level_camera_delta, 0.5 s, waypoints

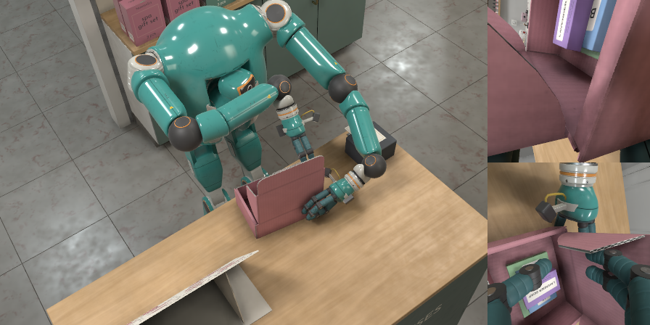R 83 1290 1042, 30 79 -54, 20 -60 -77, 37, tips 0 -28 145, 12 26 147, -12 27 147. L 90 1413 943, -81 42 -40, 30 90 32, 20, tips 0 20 146, 12 -18 147, -12 -18 147. Base. Camera 1459, -6 77 63, 100 8 0

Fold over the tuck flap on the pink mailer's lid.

R480428484498499501501t500500500i500501500m500499500 L500500500500500500501t500499499i500500500m500500500 B500500500
